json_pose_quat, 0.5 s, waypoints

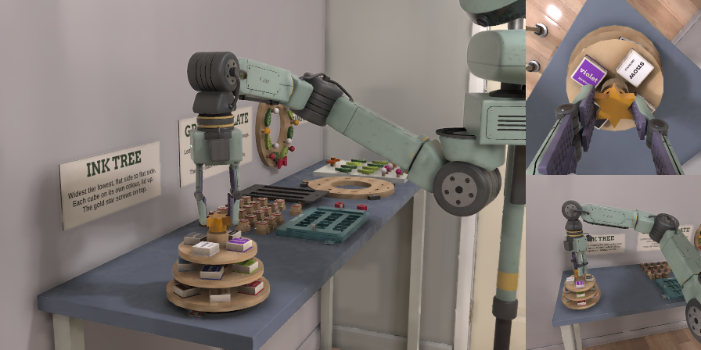R 683 218 161, -1 0 -100, 93 36 -1, 39. Camera 445 1316 450, 14 -97 -19, -99 -14 0
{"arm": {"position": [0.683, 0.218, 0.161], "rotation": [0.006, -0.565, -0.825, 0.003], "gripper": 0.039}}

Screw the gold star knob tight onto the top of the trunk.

{"arm": {"rotation": [0.007, -0.716, -0.698, 0.002], "gripper": 0.019}}
